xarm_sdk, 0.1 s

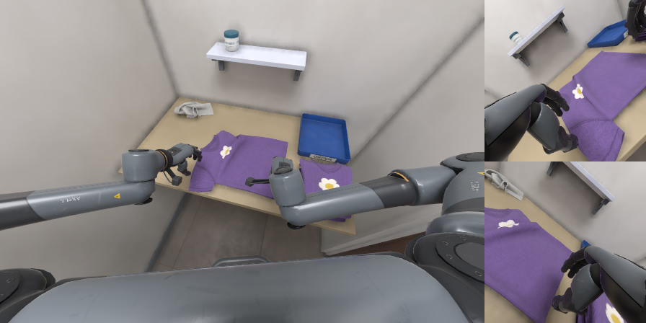R 413 -145 106, 11 -3 -99, 94 -32 12, 47, tips 17 15 124, 26 79 125, 6 78 125, -15 78 121. L 478 156 116, 13 -6 -99, -88 45 -15, 47, tips 17 -15 124, 26 -78 124, 6 -78 125, -15 -79 121. Base. Head -4 55. Camera 121 -6 629, 57 -4 -82, -7 -100 0
right.set_servo_cartesian([412.7, -144.7, 106.1, 173.3, -0.2, 71.2])
right.set_gripper_position(416)
right.move_thumb(16.9, 15.1, 123.8)
right.move_index(26.5, 78.8, 124.6)
right.move_middle(5.6, 78.4, 124.9)
right.move_ring(-15.4, 78.1, 121.4)
left.set_servo_cartesian([478.0, 156.3, 115.8, -171.5, 0.3, -117.1])
left.set_gripper_position(418)
left.move_thumb(17.0, -14.6, 123.7)
left.move_index(26.4, -78.2, 124.3)
left.move_middle(5.6, -78.5, 124.7)
left.move_ring(-15.4, -78.6, 120.8)
base.move(0.0, 0.0, 0.0)
head.move(-4.0, 54.9)

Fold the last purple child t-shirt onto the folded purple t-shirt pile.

right.set_servo_cartesian([424.1, -147.4, 107.4, 174.8, -0.3, 71.2])
right.set_gripper_position(414)
right.move_thumb(16.7, 14.9, 123.8)
right.move_index(26.3, 78.9, 124.6)
right.move_middle(5.6, 79.1, 124.2)
right.move_ring(-15.6, 78.5, 121.9)
left.set_servo_cartesian([500.3, 153.0, 116.6, -173.4, 0.2, -118.9])
left.set_gripper_position(417)
left.move_thumb(16.8, -14.6, 123.9)
left.move_index(26.5, -78.5, 124.4)
left.move_middle(5.6, -79.0, 124.0)
left.move_ring(-15.7, -78.9, 120.7)
base.move(0.1, 0.0, 0.0)
